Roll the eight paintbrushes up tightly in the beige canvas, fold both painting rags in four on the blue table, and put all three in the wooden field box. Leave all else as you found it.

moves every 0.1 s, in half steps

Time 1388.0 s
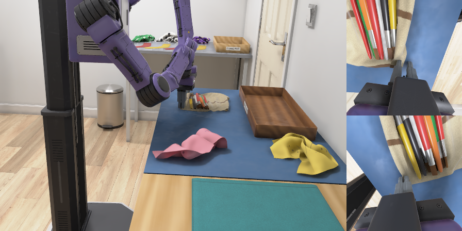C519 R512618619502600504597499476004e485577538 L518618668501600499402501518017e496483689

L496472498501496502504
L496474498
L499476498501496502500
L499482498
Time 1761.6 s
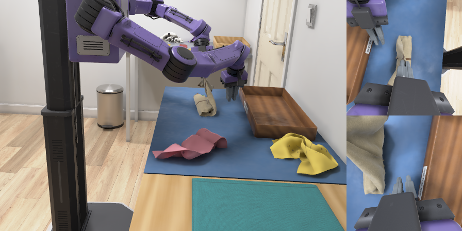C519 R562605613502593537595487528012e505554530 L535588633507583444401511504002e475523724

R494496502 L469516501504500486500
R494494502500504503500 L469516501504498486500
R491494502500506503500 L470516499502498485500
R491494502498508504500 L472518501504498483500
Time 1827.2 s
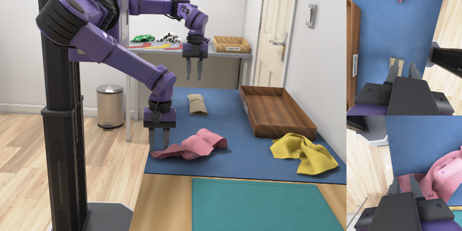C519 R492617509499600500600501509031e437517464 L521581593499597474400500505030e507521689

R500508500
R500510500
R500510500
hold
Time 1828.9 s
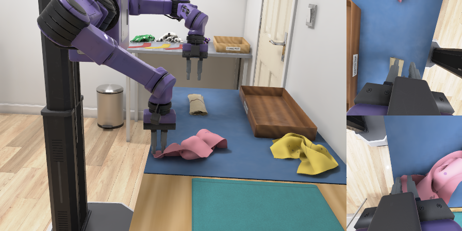C519 R492619509500600500600500509018e438518464 L521581593499597474400500505030e507521689

hold
R500502500500500500496
hold
R500500500500500500497
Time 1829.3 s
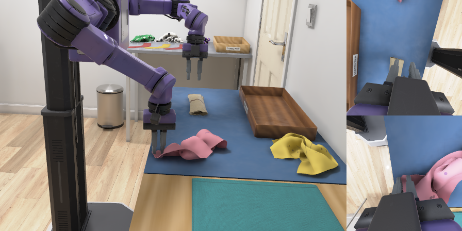C519 R492619509500600500600500509014e438518464 L521581593499597474400501505030e507521689

hold
hold
hold
R500502500500500500497
hold
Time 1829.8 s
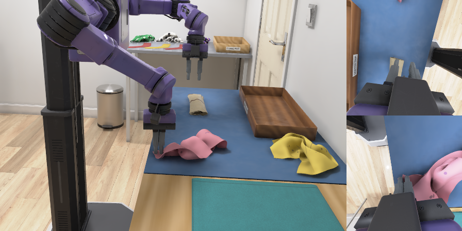C519 R492619509500600500600500509006e438518464 L521581593499597474400500505030e507521689

hold
hold
R499502498500500500497
hold
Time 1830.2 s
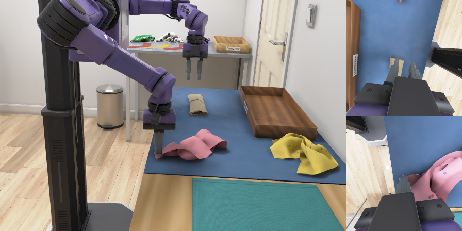C519 R492619509500600500600500509000e438518464 L521581593499597474400501505030e507521689

R497502500
hold
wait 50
R501494502500500503500
R503488500
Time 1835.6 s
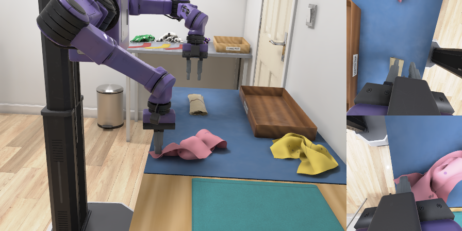C519 R492618509499600500600501509000e438518464 L521581593499597474400500505030e507521689

R504480502501500504500
R504476502501500504500
R504474502
R504478502500500503500
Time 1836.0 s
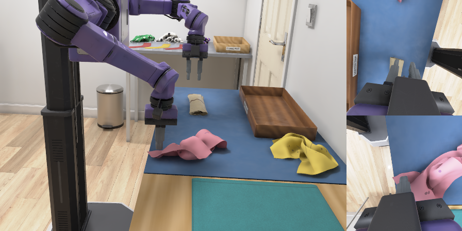C519 R492614510497600501600503509000e437517464 L521581593499597474400500505030e507521689

R503484500500500503500
hold
R500498500
hold
hold
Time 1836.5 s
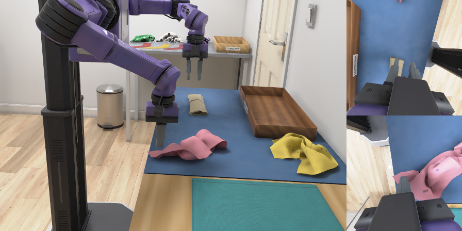C519 R493613510496600500599504509000e437517464 L521581593499597474400500505030e507521689

R501492502500498503500e503492500
R503484500501498504508
R513468499501498507500
R524456497502496511504
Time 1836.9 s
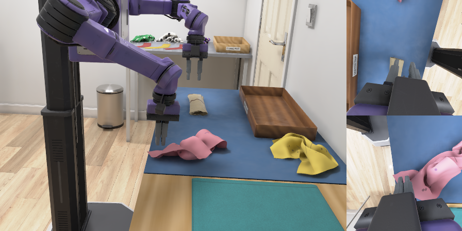C519 R493611510494600501599506510006e438516464 L521582593499597474400500505030e507522689

R541452499502496514500
R554454498502494517503
R565462499502496517500
R571468499502496514504
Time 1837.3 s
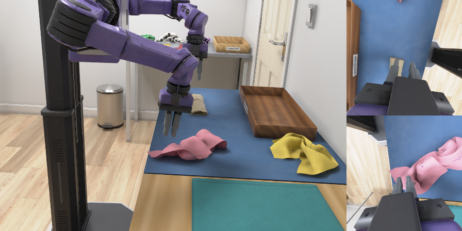C519 R501603509485599501598514513013e444520464 L521581593499597474400501505030e507522689

R575476498502496514500
R575482498501496513503
R577486497501496513500
R577488497501496513503
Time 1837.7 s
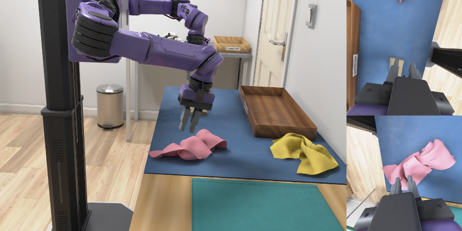C519 R514599509477597502596522515020e457526466 L521581593499597474400501505030e507522689

R577490497502496511500
R577494497502496511505e573532529
R577496497502496514500
R577498497502494514505
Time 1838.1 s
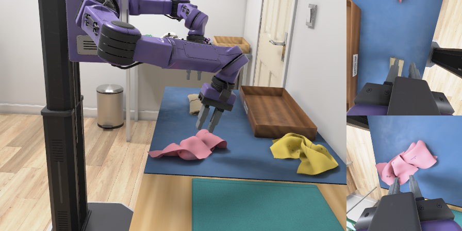C519 R527598508469595502594530518028e470531471 L521581593499597474400501505030e507522689

R570500498502494517500
R561500497502494517500
R541500499502496514500
R523500499501496510500
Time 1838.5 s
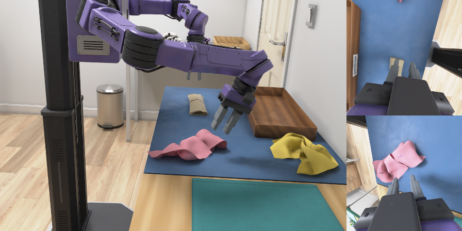C519 R538598508460591503590539521033e482533478 L521582593499597474400500505030e507522689

R507500499
R503500500498498501503
hold
hold
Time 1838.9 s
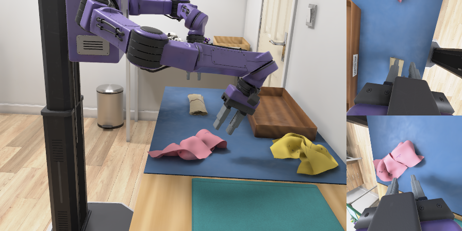C519 R539598508458591502588541522036e484534480 L521581593499597474400501505030e507522689

R500500500
hold
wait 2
R514502504498506504500
R529508509495512510500
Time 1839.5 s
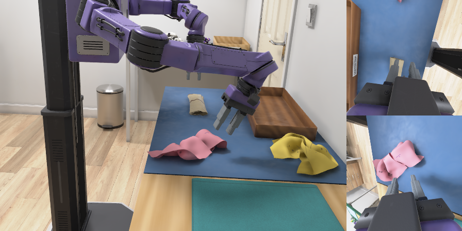C519 R540598508457590502588541522036e485534480 L521581593499597474400501505030e507522689

R550520520491518514500
R560530533488520516503e578520583
R564542540488520516500e581528602
R558548542488522516500e574532616
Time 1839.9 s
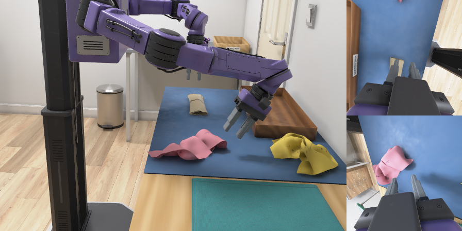C519 R549602513449586502586550509039e497536493 L521582593499597474400501505030e507522689

R542548533489520515500
R525542523489518512500
R513528512
R505516506495506504500
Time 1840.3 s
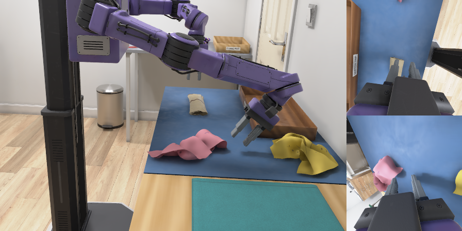C519 R554610517443582503582557497039e505541510 L521582593499597474400501505030e507522689

hold
hold
hold
hold
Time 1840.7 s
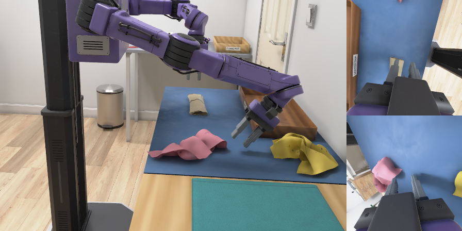C519 R555610518442581503581558496039e506541512 L521581593499597474400500505030e507522689

R499492493499500493503
R492484488498502486505
R476476478497502476500
R456474474497504469503
